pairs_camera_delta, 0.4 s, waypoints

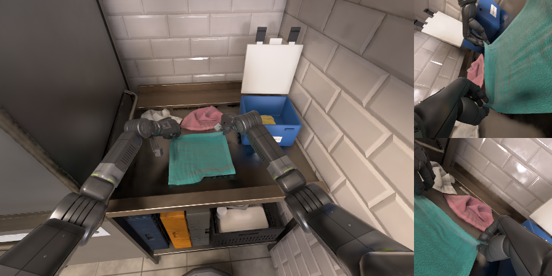R 78 -29 825, -12 55 83, -25 -82 51, 0, tips 15 39 124, 22 51 126, 7 48 126, -12 47 121, -27 49 109. L -156 -8 821, -9 32 94, -84 48 -25, 6, tips 15 -38 123, 22 -59 126, 3 -59 125, -13 -59 122, -28 -61 110. Base. Head -6 46. Camera 1475, 0 -70 -72

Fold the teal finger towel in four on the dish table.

R: position x=+0 y=+0 z=-1 rotation rx=+0.1 ry=+0.0 rz=+0.0 thumb thumb_x=+5 thumb_y=+36 thumb_z=-19 index index_x=-3 index_y=-21 index_z=-11 middle middle_x=-2 middle_y=-10 middle_z=-5 ring ring_x=+0 ring_y=+0 ring_z=+0 little little_x=+0 little_y=+0 little_z=+0 | L: position x=-5 y=-1 z=+4 rotation rx=+0.2 ry=-0.1 rz=+0.1 grip=+17 thumb thumb_x=+0 thumb_y=+11 thumb_z=+1 index index_x=-2 index_y=-6 index_z=-1 middle middle_x=+1 middle_y=-7 middle_z=+0 ring ring_x=+1 ring_y=-7 ring_z=+0 little little_x=+0 little_y=-6 little_z=+0 | head pan=+0.9 tilt=+0.1
